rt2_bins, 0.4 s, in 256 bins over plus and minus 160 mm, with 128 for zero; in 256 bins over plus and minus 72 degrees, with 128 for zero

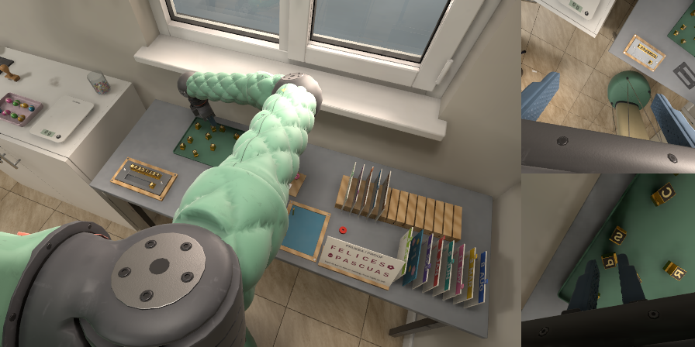R 863 -45 825, 9 -18 -98, -87 -49 1, 23. L 677 425 1416, 0 0 -100, 0 -100 0, 110. Base. Camera 46 -337 1783, 51 7 -85, 7 -100 -4

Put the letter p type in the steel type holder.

0 128 128 104 128 128 129 202 129 128 128 128 128 128 0 128 128 128
